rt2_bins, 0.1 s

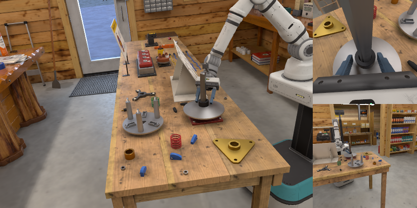R 647 -34 85, 58 52 -63, 67 -74 0, 61. Base. Camera 1253 895 638, -32 -83 -45, -91 40 -9

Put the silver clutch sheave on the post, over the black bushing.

0 123 124 134 127 130 131 114 128 128 128
